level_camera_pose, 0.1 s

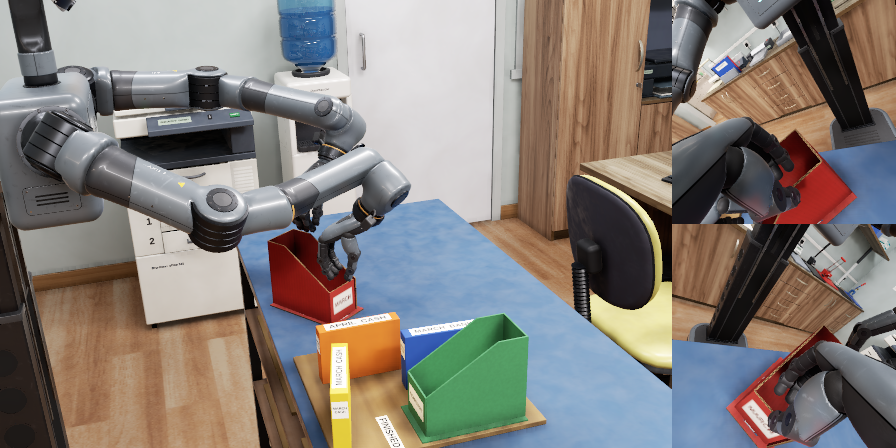R -28 657 1404, 0 100 2, -90 -1 44, 19, tips 17 29 124, 25 65 125, 6 64 124, -14 64 121. L -91 587 1524, -2 100 0, 72 1 69, 19, tips 17 -29 124, 25 -65 125, 6 -65 125, -14 -65 121. Base. Camera 765, -2 36 93, 100 6 0
R493664601500600502410499544019t500500500i500500500m500500500r500500500 L477647631498600500572501569019t500500500i500500500m500500500r500500500 B500500500

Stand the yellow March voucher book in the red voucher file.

R493654598499600501419498558031t500492500i501508500m500508500r499509500 L476640636498600498559503581047t500516500i502484500m500484500r499485500
